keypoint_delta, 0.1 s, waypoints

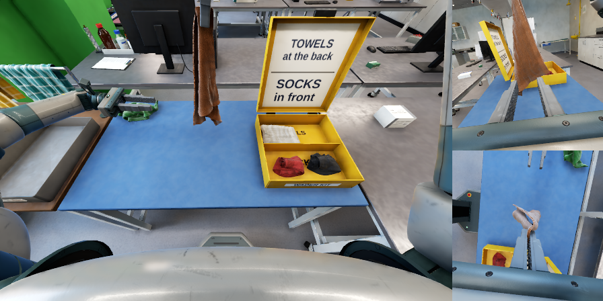R -55 125 511, -15 99 -1, -1 1 100, 3. L -308 391 511, 100 7 0, 0 0 -100, 40. Base. Head 0 54. Camera 652, 0 82 58, 100 0 0

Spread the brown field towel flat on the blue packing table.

R500500500499499505499499496 L518507461505497532492497522 B500500500 E503499
